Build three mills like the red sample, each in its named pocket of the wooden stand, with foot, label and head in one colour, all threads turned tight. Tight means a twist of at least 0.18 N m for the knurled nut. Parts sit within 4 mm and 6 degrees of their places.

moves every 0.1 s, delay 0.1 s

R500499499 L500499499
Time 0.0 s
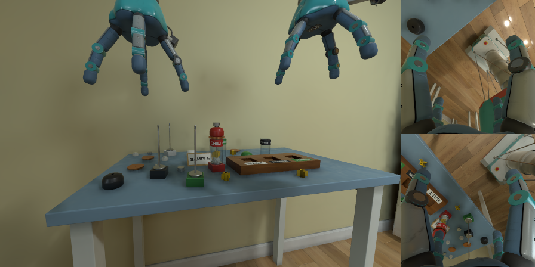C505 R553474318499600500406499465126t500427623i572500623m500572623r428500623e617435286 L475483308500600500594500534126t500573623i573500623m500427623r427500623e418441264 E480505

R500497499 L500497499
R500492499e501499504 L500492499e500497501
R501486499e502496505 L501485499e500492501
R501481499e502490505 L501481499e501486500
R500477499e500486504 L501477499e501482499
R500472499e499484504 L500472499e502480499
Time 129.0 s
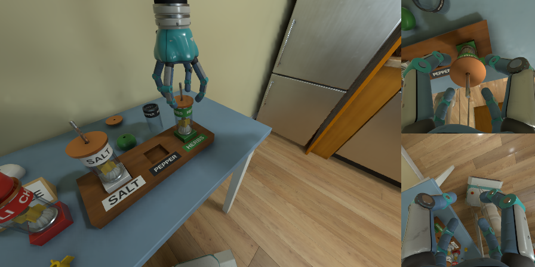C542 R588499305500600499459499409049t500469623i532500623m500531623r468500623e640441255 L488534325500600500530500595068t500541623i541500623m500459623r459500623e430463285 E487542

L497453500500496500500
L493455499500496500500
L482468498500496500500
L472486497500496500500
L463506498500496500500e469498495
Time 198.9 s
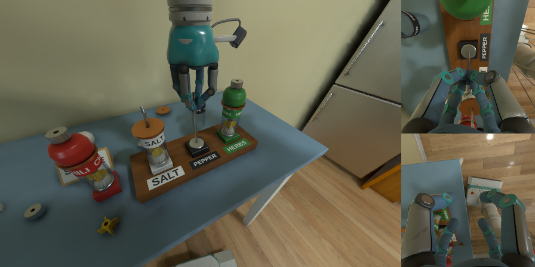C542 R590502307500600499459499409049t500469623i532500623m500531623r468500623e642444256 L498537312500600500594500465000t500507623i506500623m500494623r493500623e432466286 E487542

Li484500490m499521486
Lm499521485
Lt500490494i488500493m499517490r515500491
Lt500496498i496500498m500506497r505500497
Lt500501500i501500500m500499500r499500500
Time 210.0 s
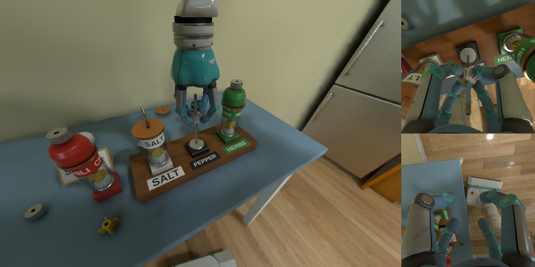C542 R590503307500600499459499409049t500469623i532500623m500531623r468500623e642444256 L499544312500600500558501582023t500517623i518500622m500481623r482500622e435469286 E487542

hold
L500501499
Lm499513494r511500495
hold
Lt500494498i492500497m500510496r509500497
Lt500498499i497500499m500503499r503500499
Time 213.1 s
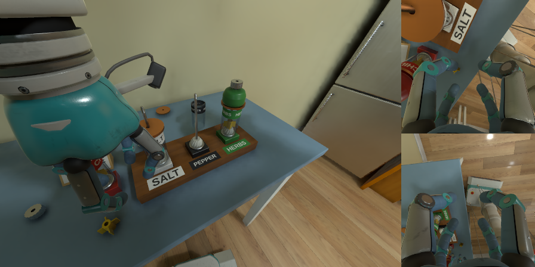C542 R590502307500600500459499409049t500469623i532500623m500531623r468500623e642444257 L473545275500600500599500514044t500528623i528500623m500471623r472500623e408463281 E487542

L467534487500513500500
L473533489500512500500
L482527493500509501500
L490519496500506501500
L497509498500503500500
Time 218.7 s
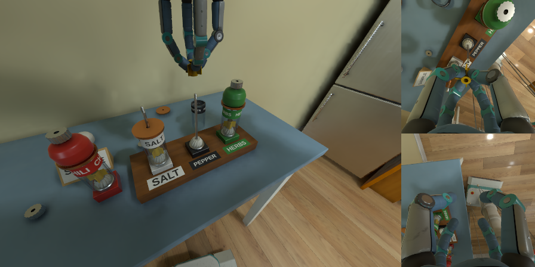C542 R590503307500600499459499409049t500469623i532500623m500531623r468500623e642444257 L499517312500600500596500526008t500509623i513500623m500488624r491500623e432454285 E487542

L502513498t501491495i483498490m502519489r514498492
L502517499t501491495i483498490m502519489r514498492
L501517499t501491495i483498490m502519489r514498493
L500512499t501491495i483498490m502519489r513498493
L500507499t501491495i482498489m502519488r514498492
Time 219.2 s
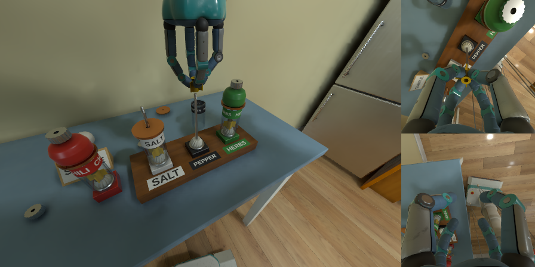C542 R590503307500600499459499409049t500469623i532500623m500531623r468500623e642444256 L499525312500600500596500526008t500509623i513500623m500488624r491500623e433458286 E487542

L500503499t501491495i482498490m502519488r514497492
Lt501491495i483498490m502519488r514497492
Lt501491495i483498490m502519489r513497492
Lt501491495i483497490m502519489r513497492
L501500500t501491495i483497490m503519489r513497492
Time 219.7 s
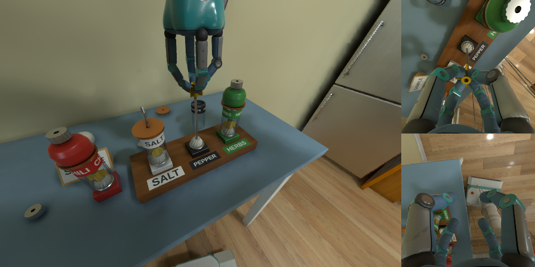C542 R590503307500600499459499409049t500469623i532500623m500531623r468500623e642444256 L499527312500600500596500526008t500509623i513500623m500488623r491500623e433459286 E487542

L501506500i483497490m503519489r513497493
L500513499i483497490m503519489r513497493
L500518499i483497490m503519489r513497493
L500522499i483497490m503519489r513497493
L500524499i483497490m503519489r513497493
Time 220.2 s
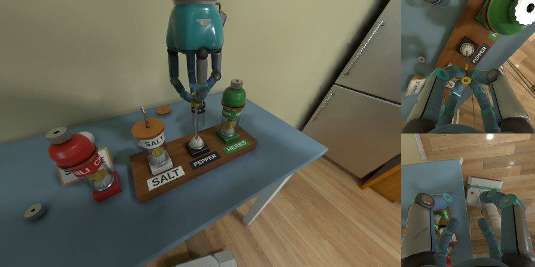C542 R590503307500600499459499409049t500469623i532500623m500531623r468500623e642444256 L499533312500600500596500526008t500509623i512500623m500488623r491500623e433462286 E487542

L500523499i483497490m503519489r513497493
L500523499t501491496i483497490m503519489r513497493
L500522499t501492496i482497490m503519489r513497493
L500519499i482497490m503519489r513497493
L500513500t501491495i482497490m503519489r513497493
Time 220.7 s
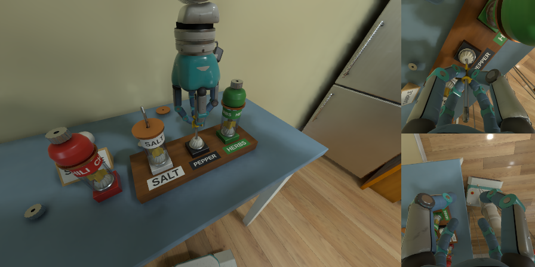C542 R590503307500600499459499409049t500469623i532500623m500531623r468500623e642444256 L499546312500600500596500526008t500509623i512500623m500488623r491500623e435470286 E487542

L500506500t501491495i482497490m503519489r513497493
Lt501491495i482497490m503519489r513497493
Lt501491495i482497490m503519489r513497493
Lt501491495i482497490m503519489r513497493
Lt501493497i486498493m502515492r510498495
Lt500498499i495499498m501505498r503499499
Lt500501500i501500500m500499500r499500500
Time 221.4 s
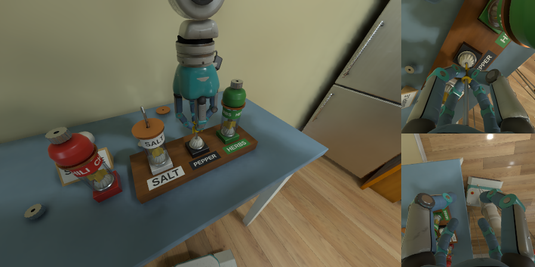C542 R590503307500600499459499409049t500469623i532500623m500531623r468500623e642444256 L499549312500600500596500526008t500509623i513500623m500488623r491500623e435472286 E487542

Lt500502500i502500500m500498500r498500500
Lt500503499i503500499m500497499r497500499
Lt500504499i504500499m500496499r496500499
L500498499t500512500i512500500m500489500r487500500
L500493499t500512500i510500500m500491500
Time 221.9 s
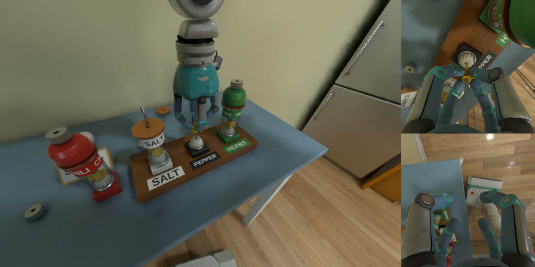C542 R590503307500600499459499409049t500469623i532500623m500531623r468500623e642444256 L499549312500600500596500526015t500513623i516500623m500484623r488500623e435472286 E487542

L500486499i506500500
L500477500i502500500
L500469500t500501500
L500461499
L500457499
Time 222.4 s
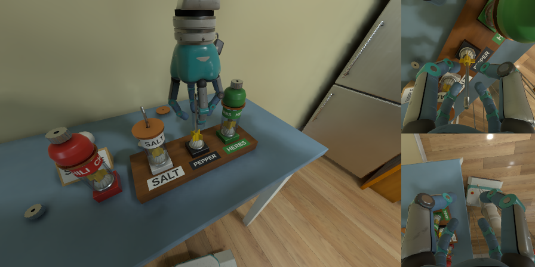C542 R590503307500600499459499409049t500469623i532500623m500531623r468500623e642444256 L499542312500600500596500526035t500524623i524500623m500476623r476500623e434467286 E487542

L500457499
L500462499
L500471500
L500481499
L500490499
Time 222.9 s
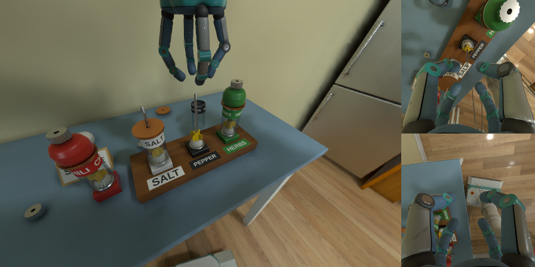C542 R590503307500600499459499409049t500469623i532500623m500531623r468500623e642444257 L499520312500600500596500526036t500524623i524500623m500475623r476500623e432456285 E487542

hold
L500499500
hold
B500500499
B500500492
B500500477
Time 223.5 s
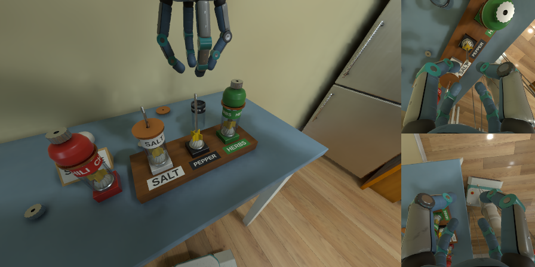C542 R590503307500600499459499409049t500469623i532500623m500531623r468500623e642444256 L499518312500600500596500526036t500524623i524500623m500475623r476500623e432454285 E487542

B500500460
R502498497 L502498498 B500499447
L502499499 B500497439
B500495432
R500500500 B501494429
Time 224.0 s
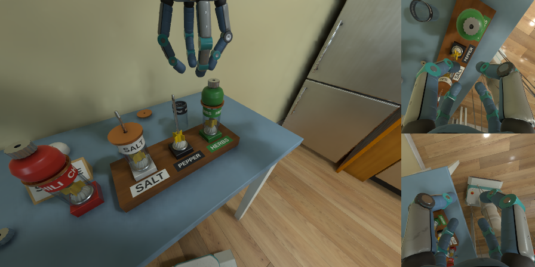C542 R590502301500600500456500410049t500469623i532500623m500531623r468500623e640444249 L500517309500600500597500523036t500524623i524500623m500475623r476500623e432454285 E487542

B501492434
B500490444
B500488454
B501486464
B502485480
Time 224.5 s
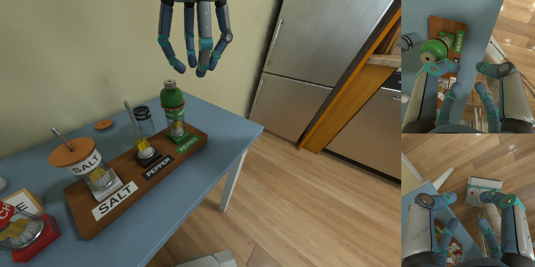C542 R587498305500600500460499408049t500469623i532500623m500531623r468500623e640440252 L497513309500600500596500527036t500524623i524500623m500475623r476500623e431450283 E487542

hold
R498498501 L498499500
R499498499
hold
hold
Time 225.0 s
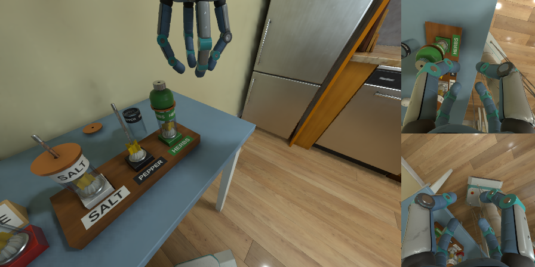C542 R589499306500600500460499409049t500469623i532500623m500532623r468500623e641441256 L499515310500600500596500527036t500524623i524500623m500475623r476500623e432451283 E487542

L499498500t500501500i501500500m500499500r499500499 B500500500
L496494501t500509500i509500500m500491500r490500499
L491490503t500514500i514500500m500486500r486500500
L478492510500498500500
L467498516500496500500
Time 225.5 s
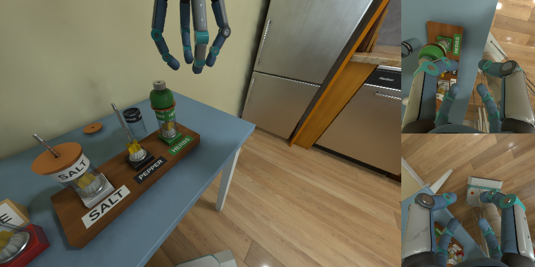C542 R589499306500600500460499409049t500469623i532500623m500532623r468500623e641441256 L497513311500600500596500527049t500532623i531500623m500469623r469500623e430450283 E487542

L458504519500495500500r496500500
L455508521500494500500
L454510521500494500500
L454513521500494500500
L456517521500494500500
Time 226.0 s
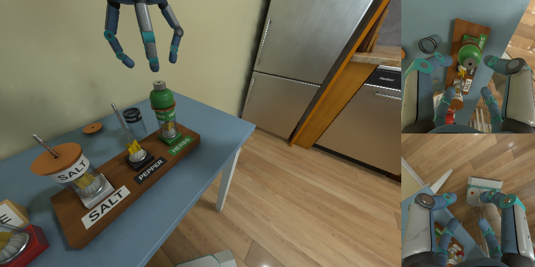C542 R589499306500600499460499409049t500469623i532500623m500532623r468500623e641441256 L475516322500600500593500536064t500538623i538500623m500462623r461500623e416453281 E487542

L458522520500495500500
L462528517500495501500
L467534515501494501500
L475539511501494500500
L483539507500495500500
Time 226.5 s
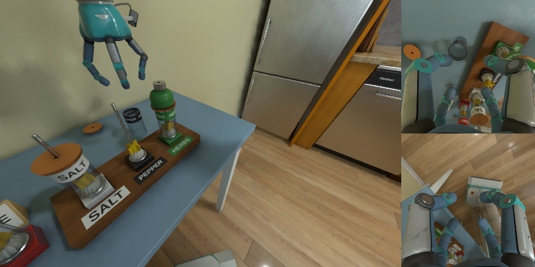C542 R589499306500600500460499409049t500469623i532500623m500532623r468500623e641441256 L454530332500600500589500546064t500538623i538500623m500461623r461500623e407462279 E487542

L492531503500497500500
L498521501500498500500
L500509500
L500502499
hold
